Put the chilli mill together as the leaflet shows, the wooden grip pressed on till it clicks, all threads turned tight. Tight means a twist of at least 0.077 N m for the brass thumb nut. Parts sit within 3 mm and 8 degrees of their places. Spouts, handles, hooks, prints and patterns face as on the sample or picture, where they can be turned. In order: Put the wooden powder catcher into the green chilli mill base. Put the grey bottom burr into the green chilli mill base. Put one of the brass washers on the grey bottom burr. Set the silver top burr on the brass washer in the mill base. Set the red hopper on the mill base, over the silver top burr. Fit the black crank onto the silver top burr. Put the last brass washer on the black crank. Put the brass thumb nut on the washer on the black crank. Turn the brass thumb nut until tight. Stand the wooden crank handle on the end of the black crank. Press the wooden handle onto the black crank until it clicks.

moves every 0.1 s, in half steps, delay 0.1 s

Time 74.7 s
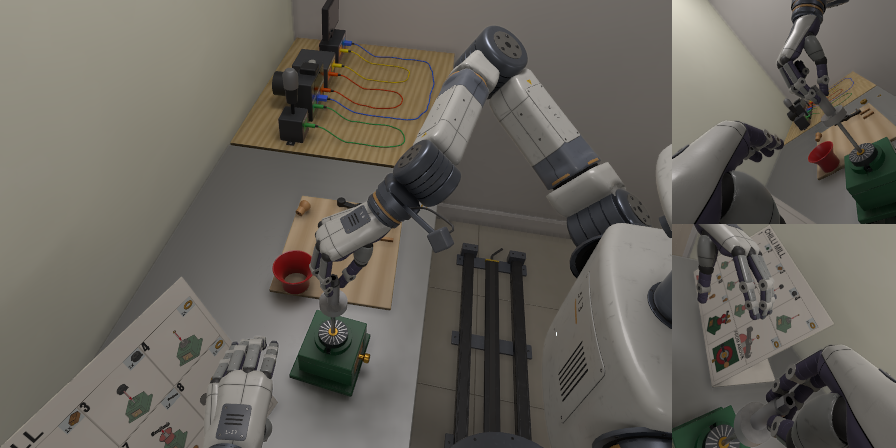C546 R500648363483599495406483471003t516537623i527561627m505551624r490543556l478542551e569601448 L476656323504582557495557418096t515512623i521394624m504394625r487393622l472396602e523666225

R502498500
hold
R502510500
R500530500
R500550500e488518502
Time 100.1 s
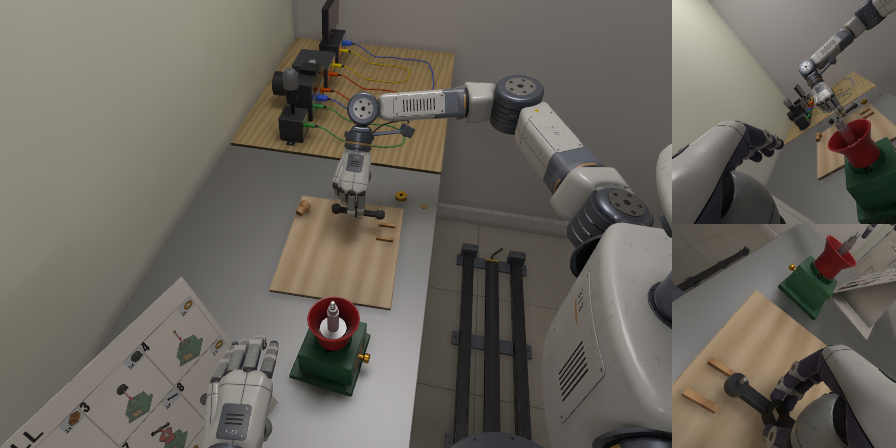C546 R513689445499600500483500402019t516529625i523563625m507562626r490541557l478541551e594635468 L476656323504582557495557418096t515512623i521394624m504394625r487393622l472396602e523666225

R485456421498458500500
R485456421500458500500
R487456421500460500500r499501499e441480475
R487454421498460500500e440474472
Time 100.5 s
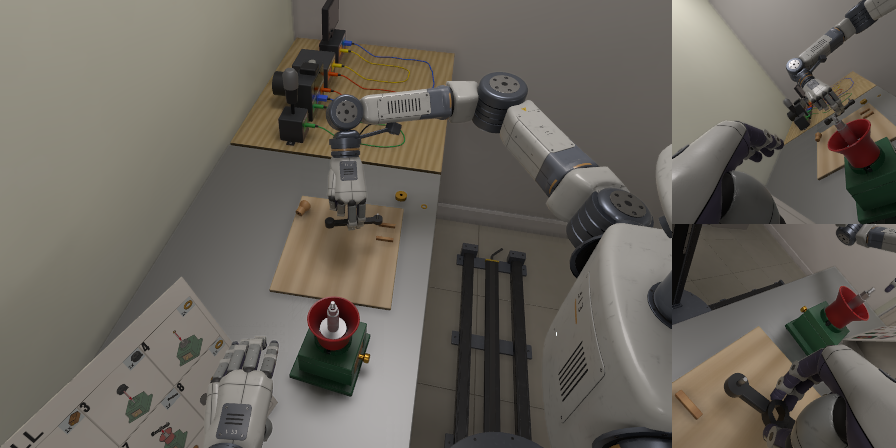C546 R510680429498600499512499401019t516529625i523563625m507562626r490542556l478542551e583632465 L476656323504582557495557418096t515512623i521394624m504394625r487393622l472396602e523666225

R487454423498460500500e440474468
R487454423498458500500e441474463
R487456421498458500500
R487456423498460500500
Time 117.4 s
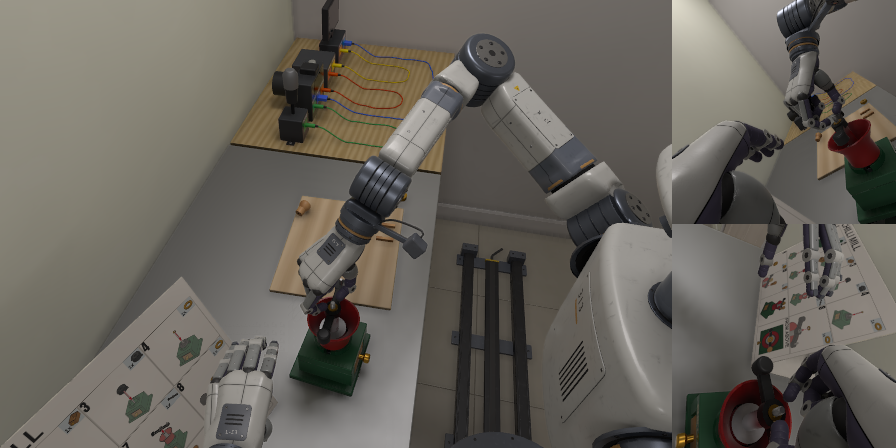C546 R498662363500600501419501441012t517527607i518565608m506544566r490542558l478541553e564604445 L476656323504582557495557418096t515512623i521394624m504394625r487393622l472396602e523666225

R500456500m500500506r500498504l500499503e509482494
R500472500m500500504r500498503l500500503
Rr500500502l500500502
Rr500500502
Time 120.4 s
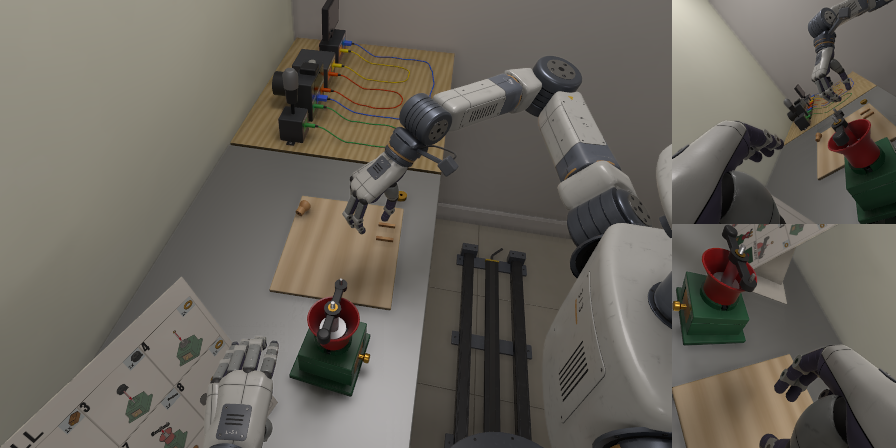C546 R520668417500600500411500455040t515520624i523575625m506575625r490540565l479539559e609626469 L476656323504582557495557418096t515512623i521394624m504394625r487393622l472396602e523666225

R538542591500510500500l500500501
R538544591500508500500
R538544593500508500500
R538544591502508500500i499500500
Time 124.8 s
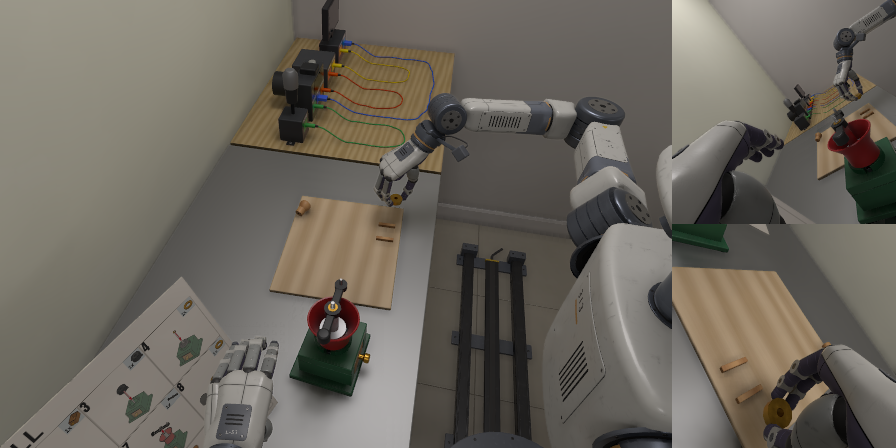C546 R535686452500600501406500466021t515529624i523565625m505564625r490541557l479541552e639647466 L476656323504582557495557418096t515512623i521394624m504394625r487393622l472396602e523666225

R466448404498490502500r500501499l500501499
R464446405498490500500
R464448405500492500500
R462448405500492500500e426444506
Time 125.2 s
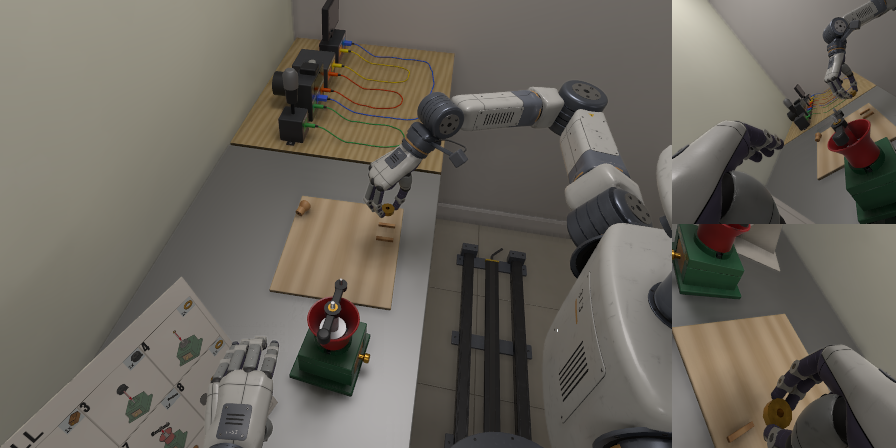C546 R526674430499600501409500459021t515529624i523565625m505564625r490542556l478542551e624637470 L476656323504582557495557418096t515512623i521394624m504394625r487393622l472396602e523666225

R461450403500492500500e421436501
R461450403500490500500e418430494
R461454403500490502500e416432486
R459456401498492502500e415432478
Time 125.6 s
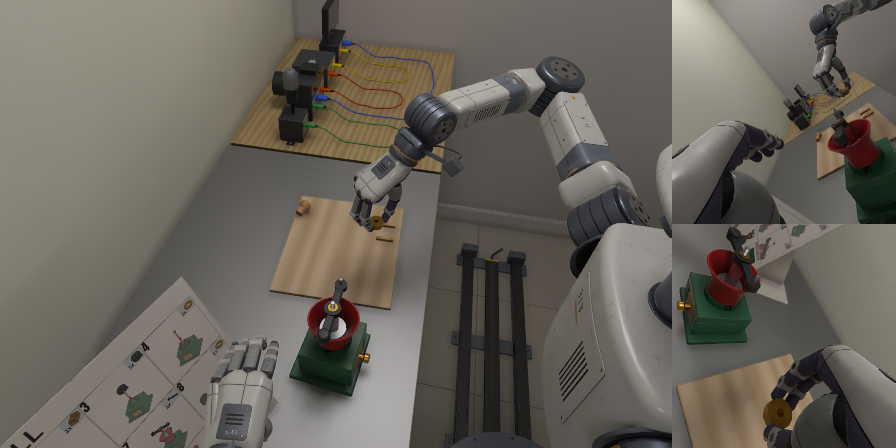C546 R519665412499600501412500453021t515529624i523565625m505564625r490542556l478542551e611626469 L476656323504582557495557418096t515512623i521394624m504394625r487393622l472396602e523666225

R457460402498492500500
R457464400500490500500
R456468398500490502500
R458474397498492502500e414446448
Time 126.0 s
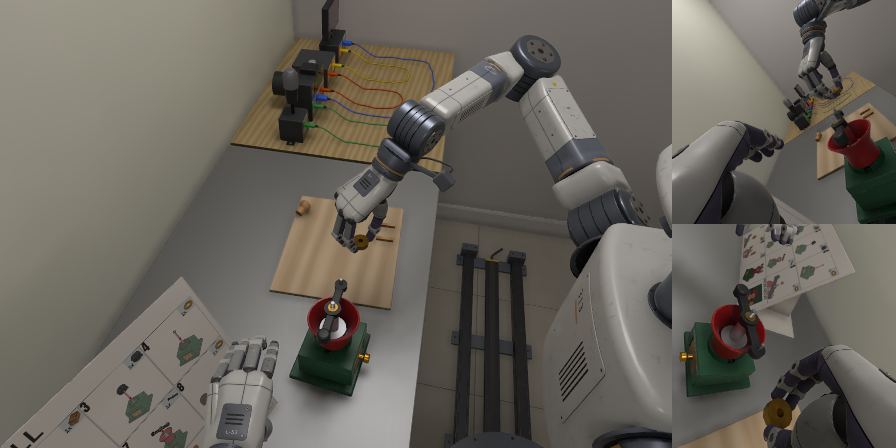C546 R509656389499600501415500447021t515529624i523565625m505564625r490542556l478542551e587610461 L476656323504582557495557418096t515512623i521394624m504394625r487393622l472396602e523666225

R458480397498492500500e415450441
R460488397500492500500e416458437
R464498407500492502500e427472441
R474508431500494502500e448484454
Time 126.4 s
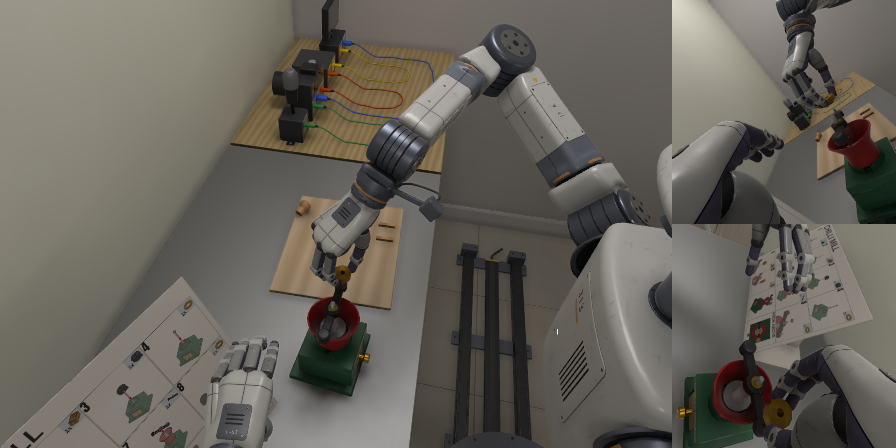C546 R501654368498600501418500442021t515529624i523565625m505564625r490542556l478542551e570601448 L476657323504582557495557418096t515512623i521394624m504394625r487393622l472396602e523666225

R485510460e469494473
R495504485498498500500e486498490
Rm501491497r500501499
hold
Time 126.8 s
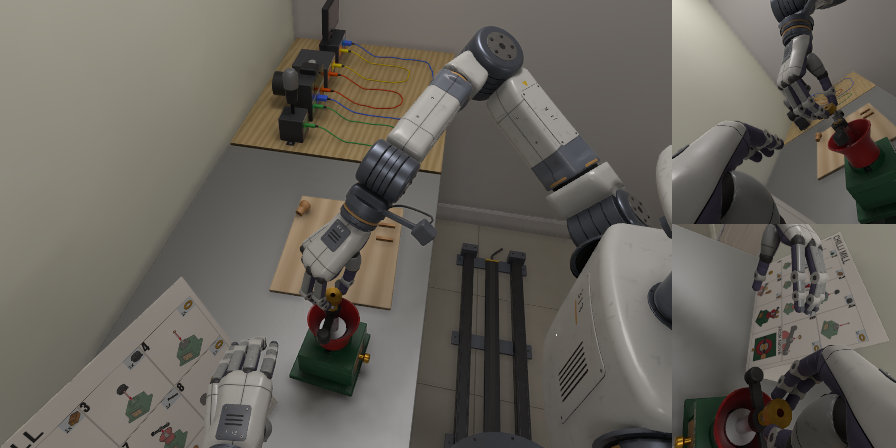C546 R499655363498600501419499441021t515529624i523565625m506564625r490542556l478542551e566600445 L476656323504582557495557418096t515512623i521394624m504394625r487393622l472396602e523666225

hold
R498502498498500500500
R498504498496500501500
R500508500
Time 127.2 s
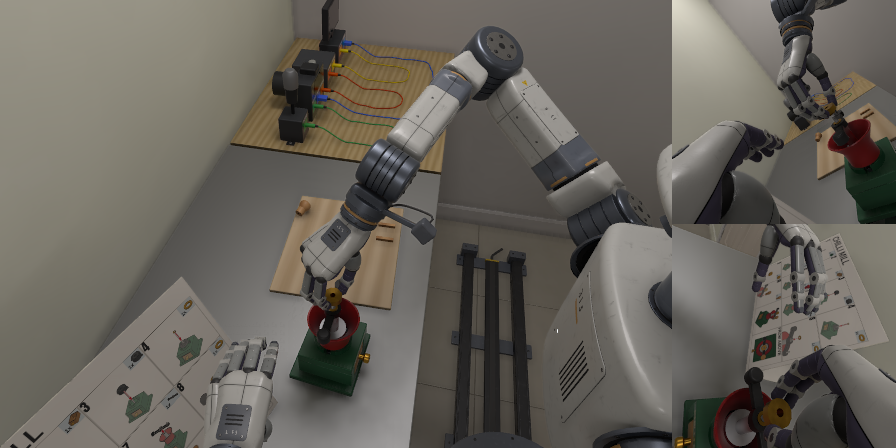C546 R499655362498600500419499441021t515529624i523565625m507564625r490543556l478542551e566600445 L476656323504582557495557418096t515512623i521394624m504394625r487393622l472396602e523666225

R500512500
R500514500
R500514500
R500510500
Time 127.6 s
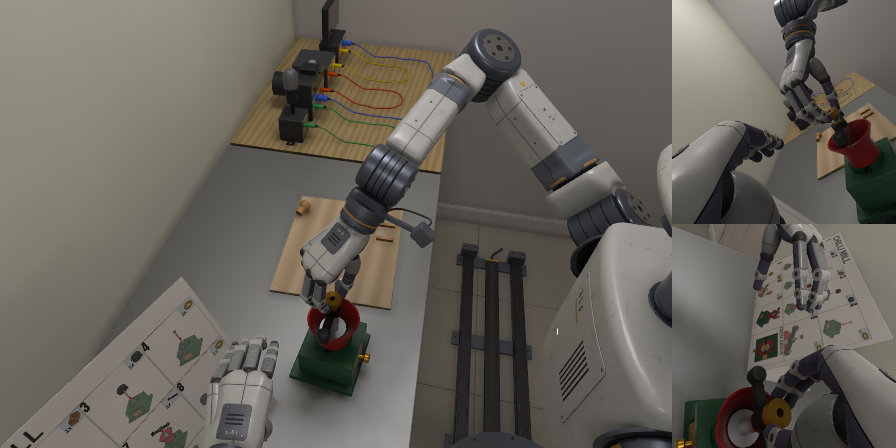C546 R499658362498600499419498441021t515529624i523565625m507564625r490543556l478542551e566602446 L476656323504582557495557418096t515512623i521394624m504394625r487393622l472396602e523666225

hold
hold
hold
R500502500502512498500
R500502500501528496500
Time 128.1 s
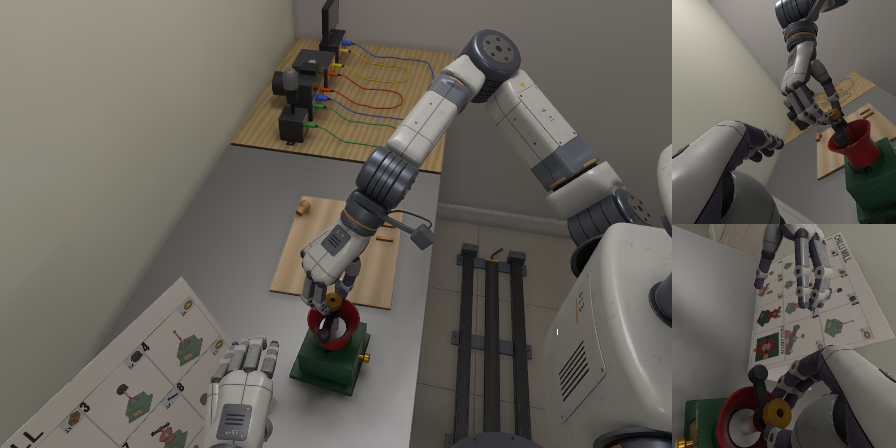C546 R499658362498600499419498441021t515528624i523565625m507564625r490543556l478542551e566602446 L476656323504582557495557418096t515512623i521394624m504394625r487393622l472396602e523666225

R500502500501554496500
R502502498502576498500e497438448
R502504498502592500500t503521494m499490496
R500504498502600500500e481432410
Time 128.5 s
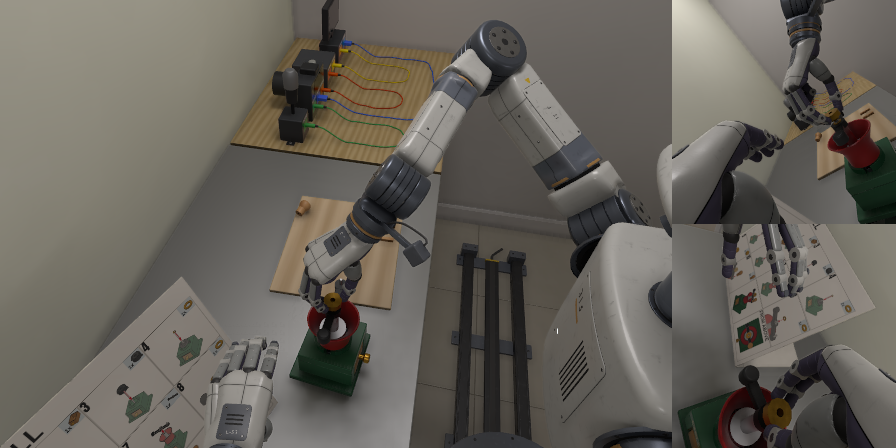C546 R499658362500600500404500471021t515529624i523565625m507564625r490543556l478542551e565594440 L476656323504582557495557418096t515512623i521394624m504394625r487393622l472396602e523666225

R500502498500604500500
R500502498500606500500e470452392
R500504498502606500500
R500504498502606500500
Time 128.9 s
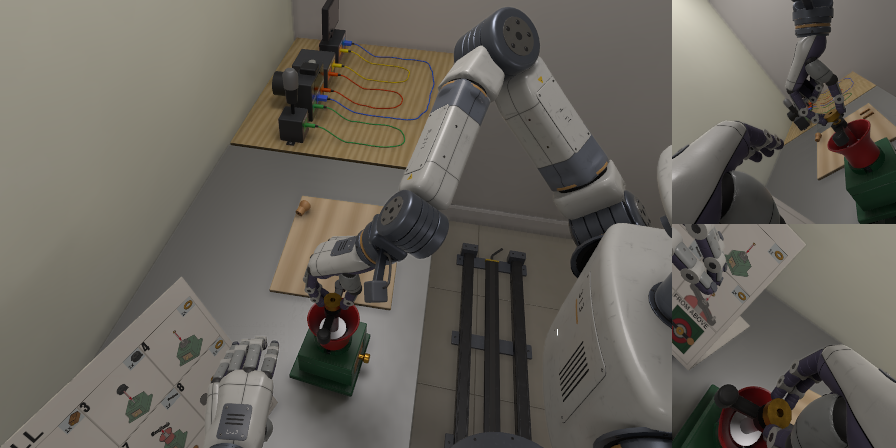C546 R499658362499600499413500550021t515528624i523565625m506564625r490543556l478542551e559581415 L476656323504582557495557418096t515512623i521394624m504394625r487393622l472396602e523666225

R498502498500606498500e453510417
R498504498500606498500
R498504498500604498500
R498504498502604498500t503519494i499490497m500492497
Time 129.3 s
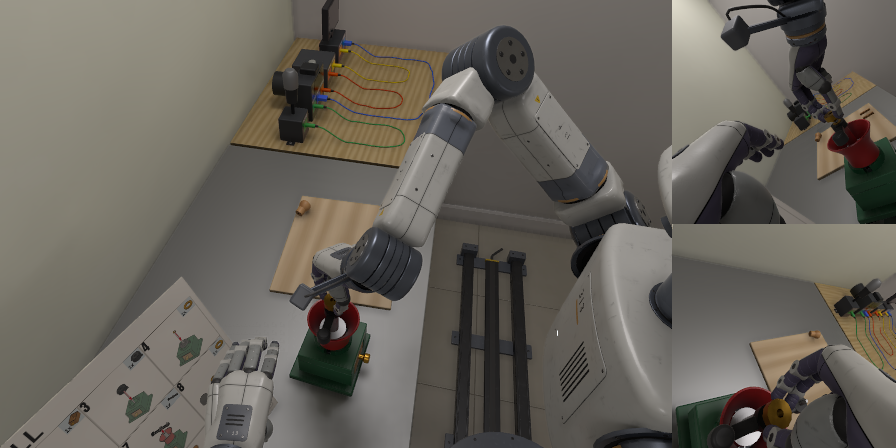C546 R499658362499600500471500596021t515528625i523565625m506564625r490543556l478542551e551583400 L476656323504582557495557418096t515512623i521394624m504394625r487393622l472396602e523666225

R498504498500604498500t501509498i499496499m500496499e455546463
R498504498500602500500t500499500i500501500m500501500e450564490
R498504500500576498500t500497500i500502500m500502500
R498504500500536498500t500495500i500504500m500504500
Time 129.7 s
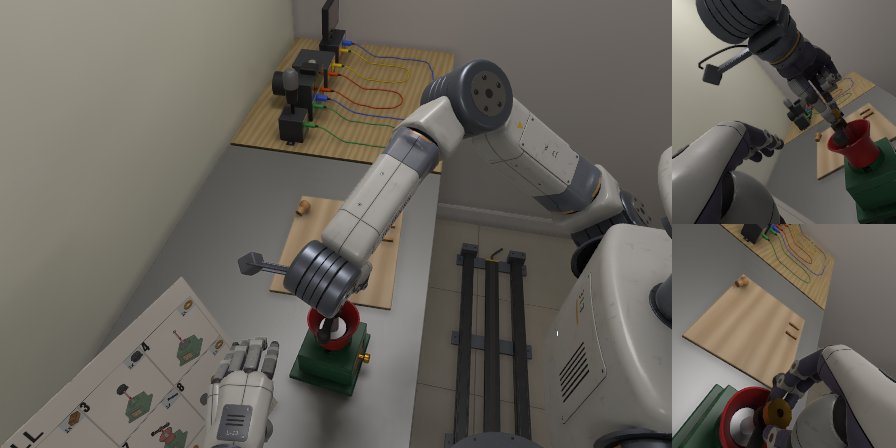C546 R499658362499600501533500594023t515527625i523566625m506565625r490543556l478542551e544591396 L476656323504582557495557418096t515512623i521394624m504394625r487393622l472396602e523666225

Rt501493500i500508500m500509500r500499502l500499501
Ri500506500m500509500r500498506l501498505
Rt500497500m500505500r500499504l500498504
Rm500501500r500497504l501499506
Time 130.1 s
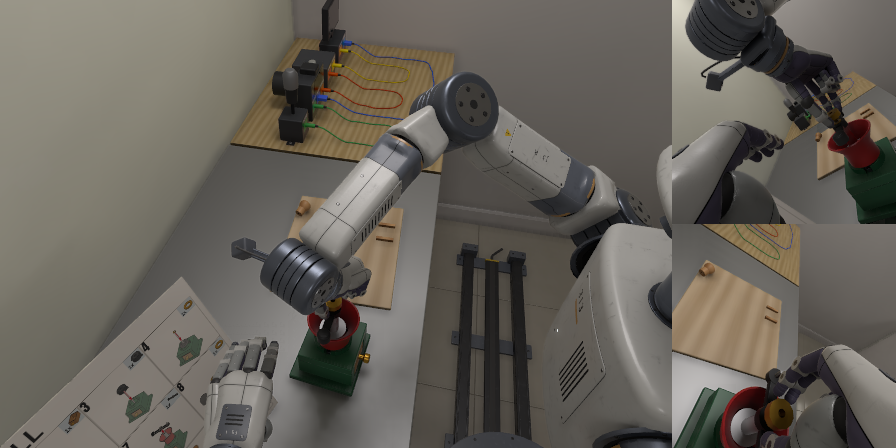C546 R499659362500600501548499588037t515520625i523572625m506573625r490542558l478541552e542593395 L476656323504582557495557418096t515512623i521394624m504394625r487393622l472396602e523666225

R500500498498488500500m500499500r500499505l500499504
R500500498498446500500t500501500l501499504e519474505
R502500500500408500500r500501503l500500502
R504498501500388500500r500500502e535462541
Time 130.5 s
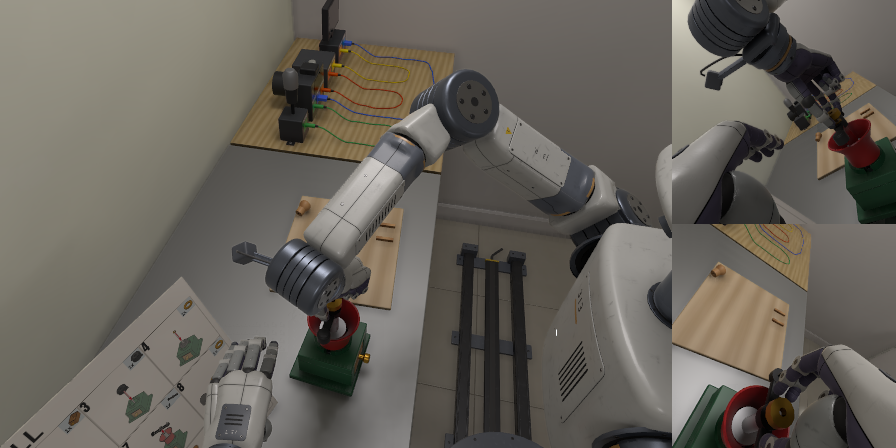C546 R499659362500600500526500597038t515520625i523573625m506574625r490540565l479539559e545590397 L476657323504582557495557418096t515512623i521394624m504394625r487393622l472396602e523666225

R502498502500384500500
R500498502500384500500e530494582
R500500500500384500500
R500500500500386500500
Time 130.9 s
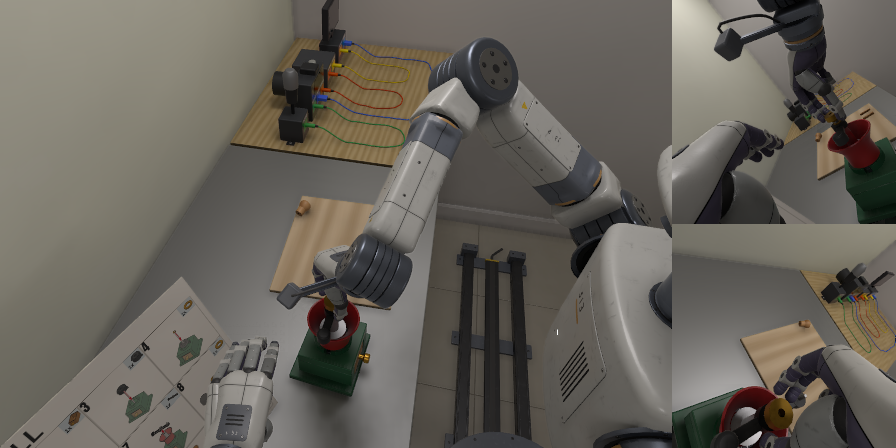C546 R499659362500600500447500585038t515520625i523573625m506574625r490540566l478539559e551588413 L476656323504582557495557418096t515512623i521394624m504394625r487393622l472396602e523666225

R502500500500386500500e538524603
R502500502500386500500
R500500502498388500500e540550603
R499502504498390498500
